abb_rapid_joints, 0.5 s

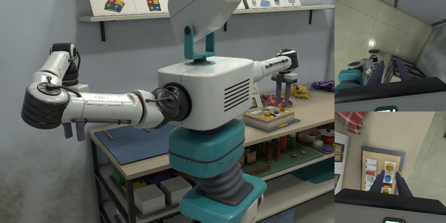R joints 76 110 -88 44 -79 86 40, 68 -823 112, 0 0 -100, -96 28 0, 40. L joints 140 74 -116 122 -66 102 145, 331 329 255, 0 0 -100, 99 12 0, 44. Torso joints 393. Base. Camera -504 893 634, 60 -74 -31, -79 -62 -4
T_ROB_R: MoveAbsJ [76.4,109.9,-88.1,43.9,-79.0,85.6,39.8], vmax, fine, tool0;
T_ROB_R: g_MoveTo 39.9;
T_ROB_L: MoveAbsJ [140.3,74.0,-115.6,122.5,-66.4,102.4,145.1], vmax, fine, tool0;
T_ROB_L: g_MoveTo 44.4;
Set_torso [393.3];
Set_base [0.0,0.0,0.0];

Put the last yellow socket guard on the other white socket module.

T_ROB_R: MoveAbsJ [73.1,124.7,-74.5,69.9,-81.5,94.5,53.1], vmax, fine, tool0;
T_ROB_L: MoveAbsJ [140.3,74.0,-115.7,122.5,-66.5,102.3,145.2], vmax, fine, tool0;
